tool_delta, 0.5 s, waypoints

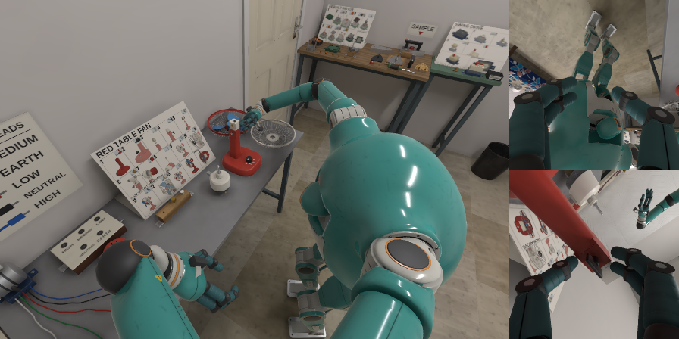R -54 626 869, -52 -1 -85, 70 -58 -42, 43, tips 0 -30 146, 12 30 146, -12 30 146. L -56 539 190, 52 83 21, -47 6 88, 46, tips 0 32 145, 12 -31 147, -12 -31 147. Base. Camera 796, 2 71 70, 100 -2 0

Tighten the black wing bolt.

R498501500500500373499t500500500i500501500m500501500 L500500499501499499501t500501500i500499500m500499500 B500500500
